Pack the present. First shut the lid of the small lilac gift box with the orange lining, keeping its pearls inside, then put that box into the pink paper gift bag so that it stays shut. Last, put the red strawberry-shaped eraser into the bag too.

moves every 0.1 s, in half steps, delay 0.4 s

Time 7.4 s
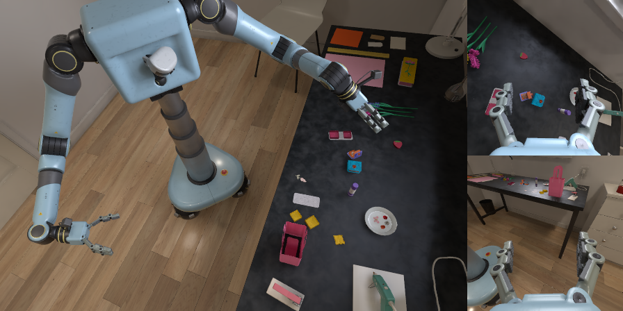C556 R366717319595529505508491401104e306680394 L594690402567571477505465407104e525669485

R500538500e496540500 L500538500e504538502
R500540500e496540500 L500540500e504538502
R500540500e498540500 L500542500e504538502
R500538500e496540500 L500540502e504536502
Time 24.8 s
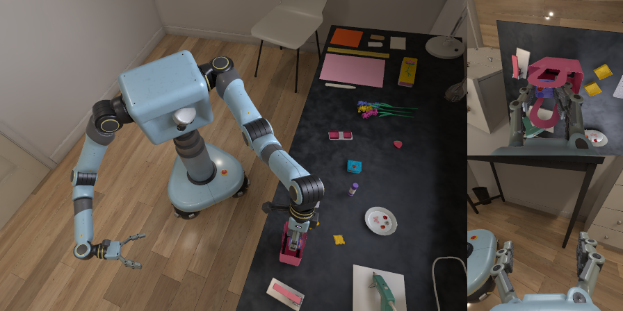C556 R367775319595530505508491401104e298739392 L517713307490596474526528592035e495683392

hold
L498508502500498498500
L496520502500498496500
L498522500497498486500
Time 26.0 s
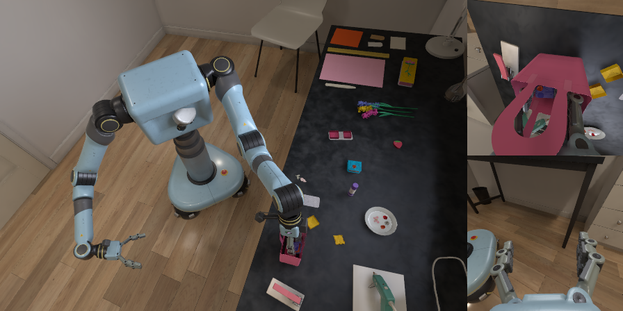C556 R367775319595530505508491401104e299739392 L517723307512595470529526592035e487701392

hold
L502516502500500502500
L506534500502500506500
L504544500505502516500
L498540502508504526500
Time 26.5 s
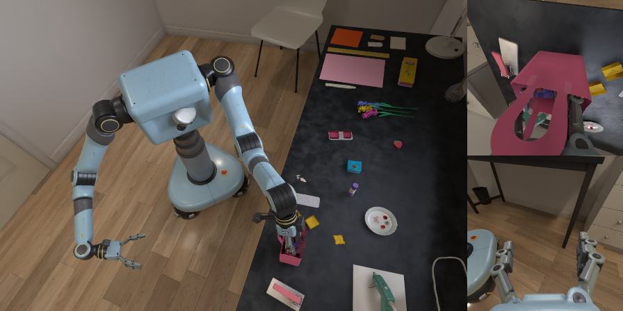C556 R367775319595529505508491401104e299739392 L517723307516594469530525592035e486703392

L496524502505504520500
L500506502
hold
hold
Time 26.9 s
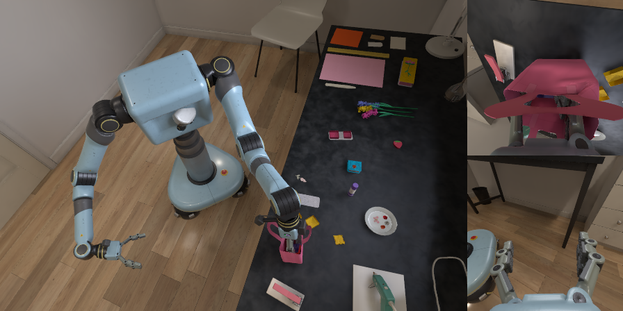C556 R367775319595529505508491401104e299739392 L518729306510595471529525592035e487703393

L498500500500500500507
hold
hold
hold
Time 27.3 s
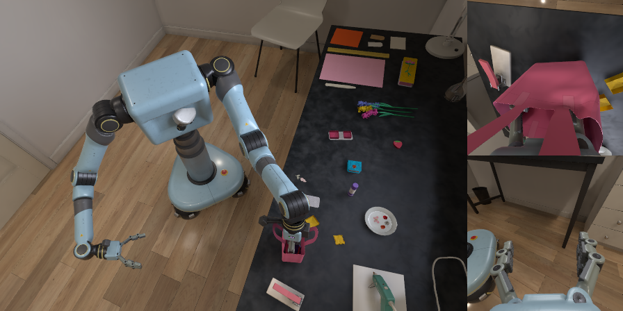C556 R367775319595529505508491401104e299739392 L518733307502596473528526592035e490701393

L500494500
L502474500498498494500
L504448500497498492490
L502420502500500504490
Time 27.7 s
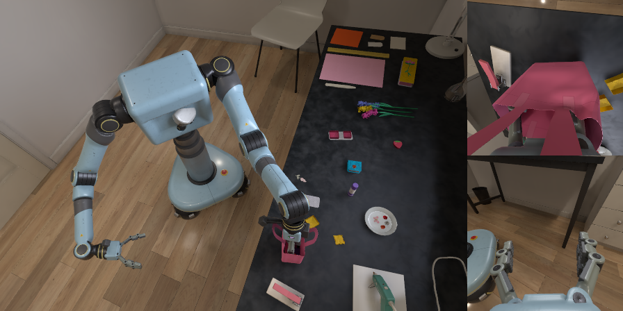C556 R367775319595529505508491401104e299739392 L518733307502596473528526592042e490701393

L500400504503504518490
L500392506495504522500
L496388504485502521500
L498388504479502517500
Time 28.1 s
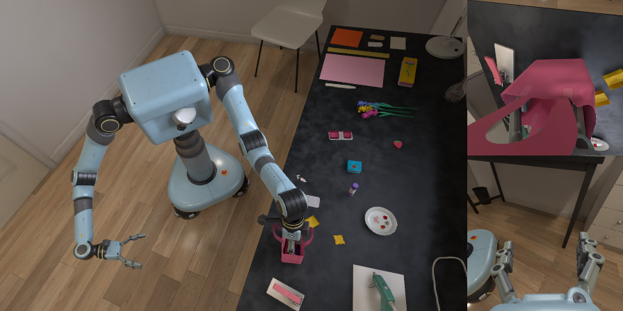C556 R367775319595529505508491401104e299739392 L518727306505596472528526592041e490699392

L500394506479502513500
L500436506486502507500
L500478502
L500500500500500502500
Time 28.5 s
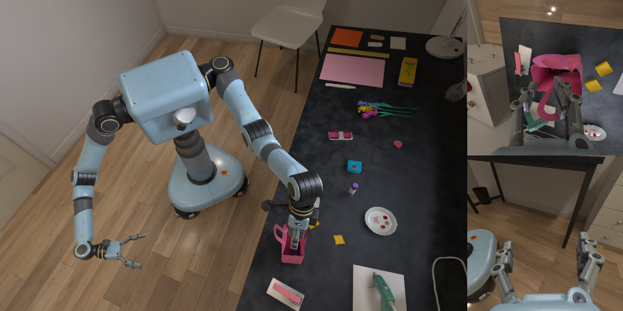C556 R367775319595529505508491401104e299739392 L518705307491594468526533591031e495683392

hold
hold
hold
hold
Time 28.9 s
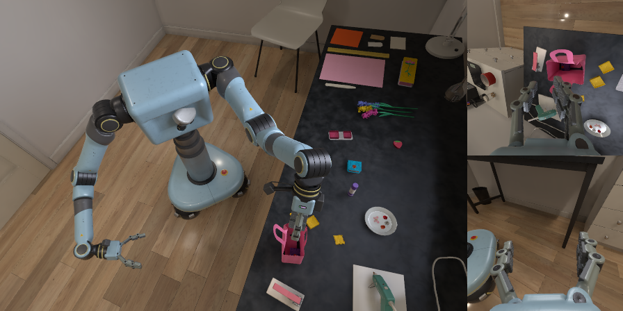C556 R367775319595529505508491401104e299739392 L518690307485590459525544586031e498679393

L500502500
hold
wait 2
L545498517497496490500
L590496532497492482500
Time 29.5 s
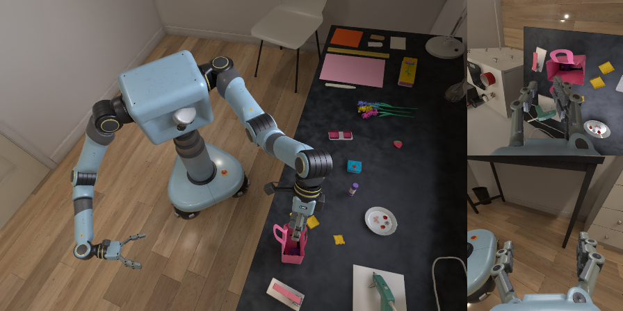C556 R367775319595529505508491401104e299739392 L518691307485590459524544587031e498679393

L609498541495490478500
L605498541492490476500
L603502543492488474500
L605502545492488472516
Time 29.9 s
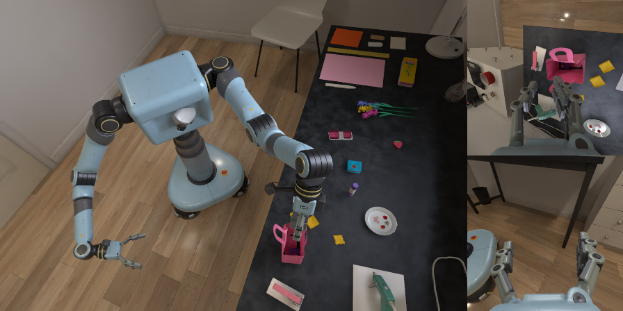C556 R366775319595529505508491401104e299739392 L521691308488590458525544586031e499680394

L603506547492490470500
L602508549492490470500
L602510551494490472500
L600510553494490472500
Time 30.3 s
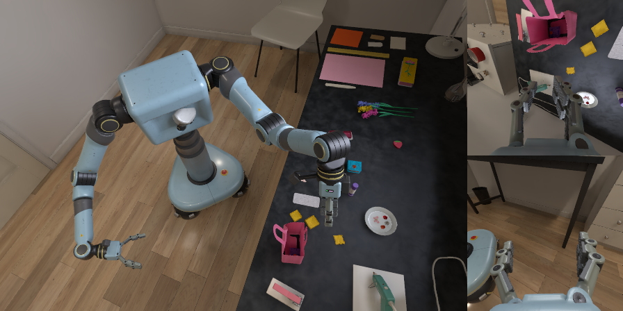C556 R367775319595529505508491401104e299739392 L544691318506588454525543586031e508687399

L596512556496490474500
L594514558496492476500
L592516560499494478500
L592520562503494480500
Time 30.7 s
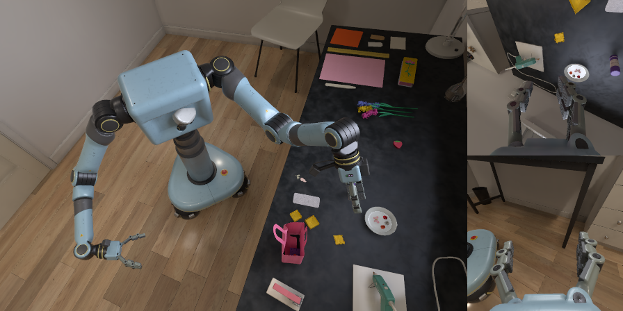C556 R367775319595529505508491401104e299739392 L567692329528582450529542586047e516696407

L588522564505494482500
L585524567505496486500
L583526571509496489500
L581528573512496493500
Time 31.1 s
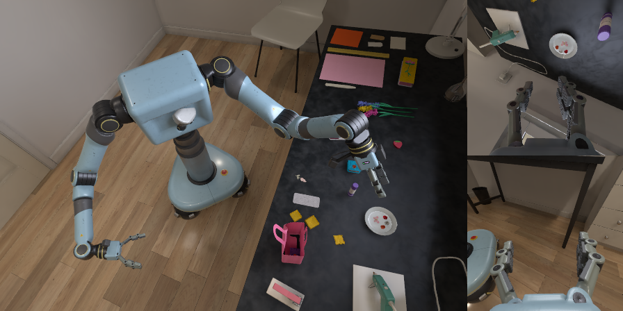C556 R367775319595529505508491401104e299739392 L587695341545574451531539587047e524703418

L575530573514496497500
L573532577516496501500
L569534580520496505500
L564536582522496507500
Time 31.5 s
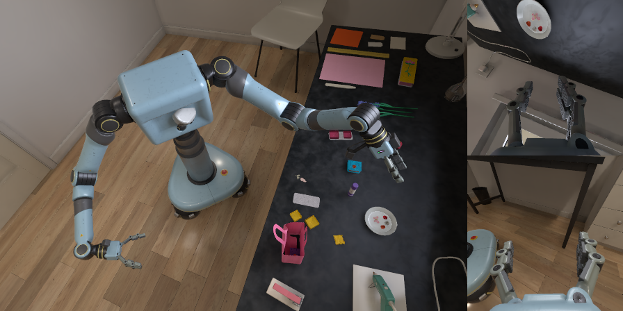C556 R367775319595529505508491401104e299739392 L606701356555571456532530590047e532706429

L558540584523494509500
L554542587525492510500
L546546591527492510500
L536548594529490508500
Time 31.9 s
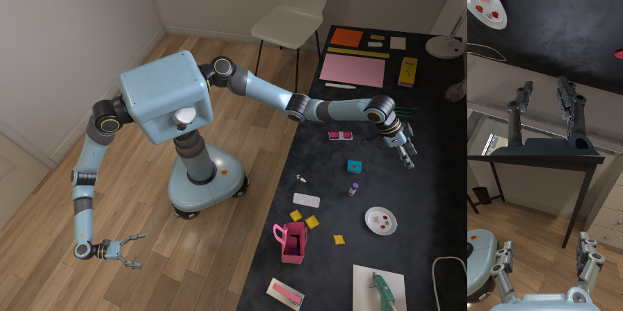C556 R367775319595529505508491401104e299739392 L622708373555576466530519593047e537702437

L526550596526488506500
L518546591524488502500
L510528557516492499500
L503508520
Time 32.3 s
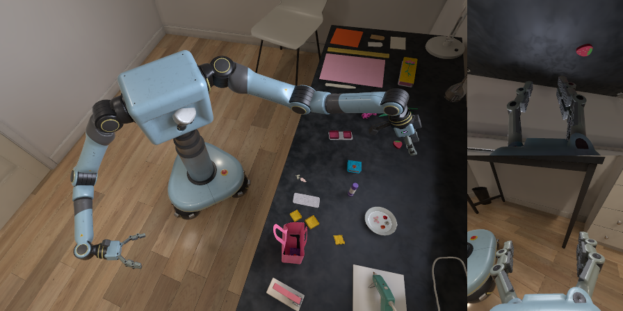C556 R367775319595529505508491401104e299739392 L634717392550585483525504597047e540695440

L498500500
hold
L500504500
L506528500
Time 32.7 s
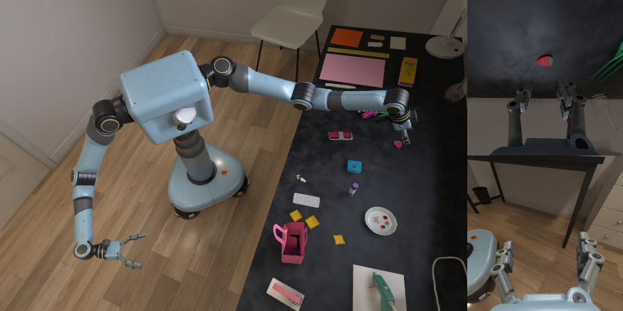C556 R367775319595530505508491401104e299739392 L638726410548587501518489598047e542696445

L512552499500498500500
L510554501
L504538502
L502530502
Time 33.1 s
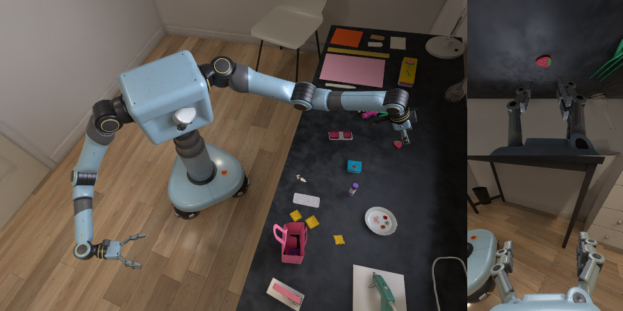C556 R367775319595530505508491401104e299739392 L638727410549587502517488598047e542696445

L500528500
L500516500
hold
hold
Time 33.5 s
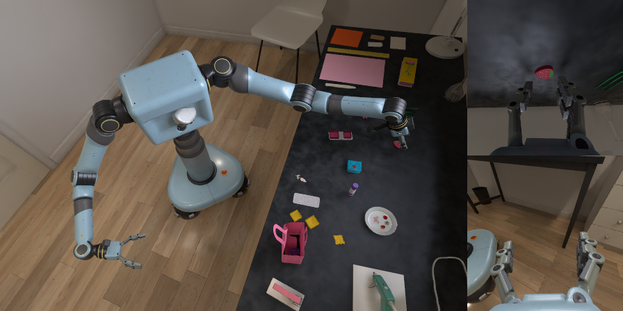C556 R367775319595530505508491401104e299739392 L640737411549587502517488598047e541698444

L500502500500500502483
hold
hold
hold
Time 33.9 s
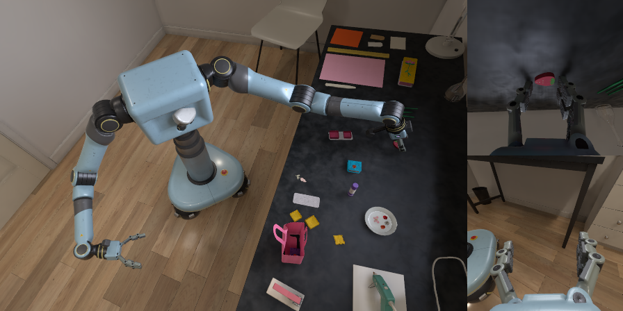C556 R366775319595529505508491401104e299739392 L640741410549587502517488598047e541699444

hold
L498504498
hold
L500504498
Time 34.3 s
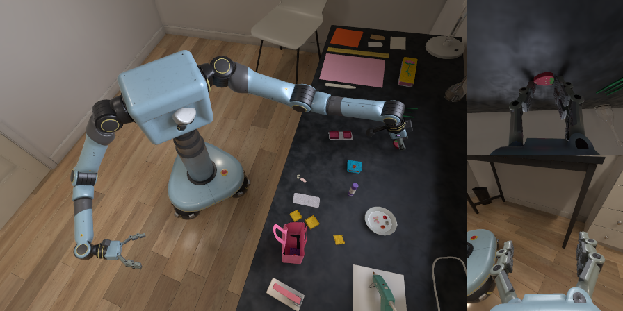C556 R367775319595529505508491401104e299739392 L640740411548588503517488598032e541698444

L500502498
L500488498
L500466498
L498432500
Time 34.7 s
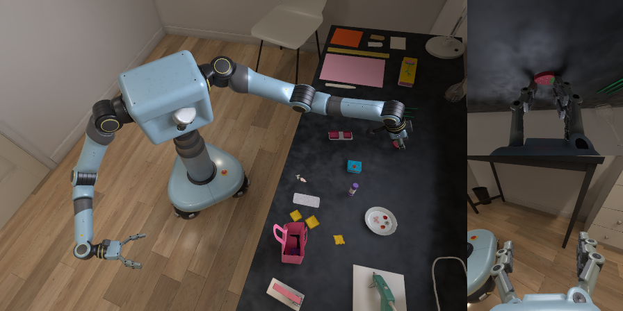C556 R366775319595529505508491401104e299739392 L640740411548587503517488598030e541698444

L498416502
L500442502
L500480502
hold
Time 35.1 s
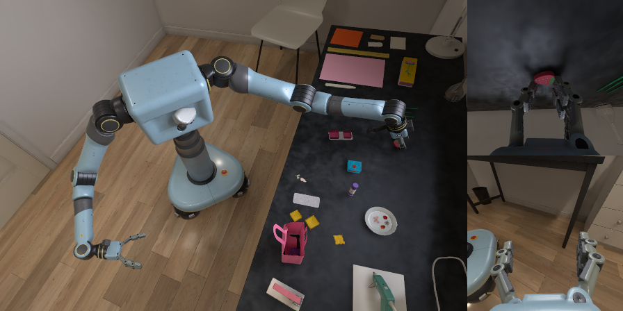C556 R367775319595530505508491401104e298739392 L640738410548588503517488598030e541697443

hold
hold
L499486482502516500500
L495474462506530500500
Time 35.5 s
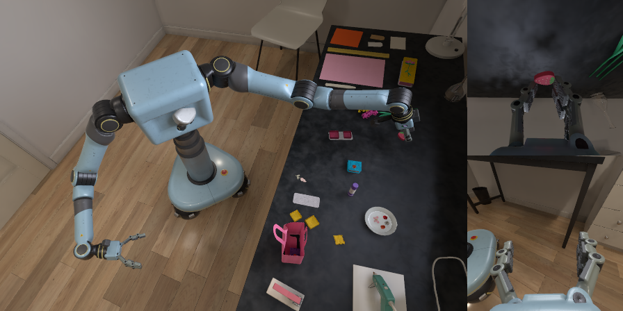C556 R367775319595529505508491401104e299739392 L640726410548588502517488598030e542692442

L491466453506536498500
L487468453504538496500
L487470453503538492500
L483472453503536490500
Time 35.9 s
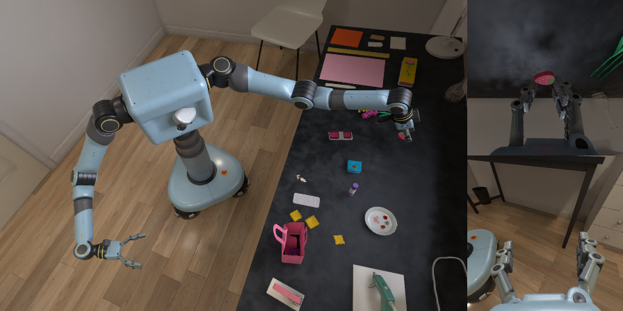C556 R367775319595530505508491401104e299739392 L640725409548588501521488597030e542691442

L479472453505536490500
L477470451505536490500
L475472452503534488500
L471472452503534486500
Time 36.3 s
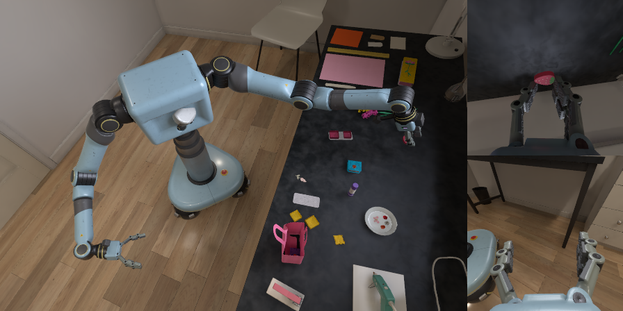C556 R367775319595530505508491401104e299739392 L638718399550586491547483587030e541689439

L469474452505534486500
L467472450507534484500
L462472448507534484500
L459474451507532484500
